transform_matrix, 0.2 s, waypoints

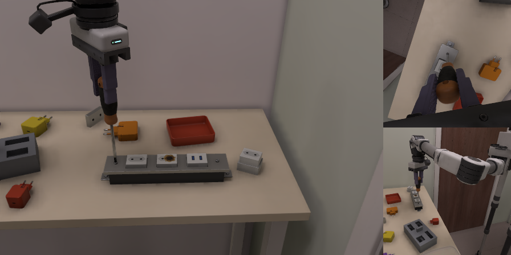R 700 28 196, 0 2 -100, 53 85 1, 28. Base. Camera 208 -280 474, 81 24 -53, 30 -95 2
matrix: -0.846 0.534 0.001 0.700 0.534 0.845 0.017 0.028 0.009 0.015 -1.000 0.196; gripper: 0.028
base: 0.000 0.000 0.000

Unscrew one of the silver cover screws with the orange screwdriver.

matrix: -0.999 0.048 -0.004 0.700 0.048 0.999 0.008 0.026 0.005 0.007 -1.000 0.188; gripper: 0.019
